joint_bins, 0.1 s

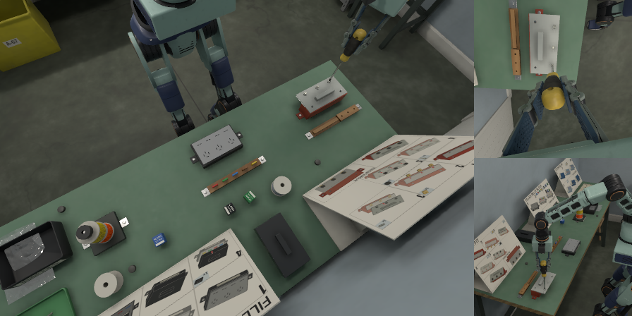R joints -73 43 -43 91 33 59 93, 417 377 212, 0 1 -100, -95 -31 0, 31. Torso joints 372. Base. Camera 681 -218 701, -26 21 -94, 52 85 5

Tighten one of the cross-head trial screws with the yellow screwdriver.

124 131 121 128 135 131 164 45 128 128 128 128
